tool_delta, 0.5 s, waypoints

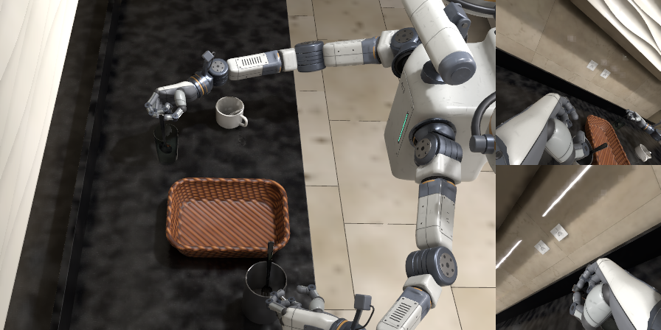R -150 1276 1247, -21 22 -95, -98 -2 21, 2, tips 18 35 106, 18 57 108, 7 45 63, -10 43 56, -22 42 51. L 154 1187 708, -21 35 91, 97 -2 23, 12, tips 17 -28 107, 17 -66 108, 6 -44 74, -10 -41 66, -21 -39 59. Camera 1457, 5 75 65, 100 -6 0

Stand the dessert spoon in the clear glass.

R494500501500500500499t501517489i504484490m500500500r500500500l501499501 L500500500500500500499t500500500i500500500m500500500r500500500l500500500
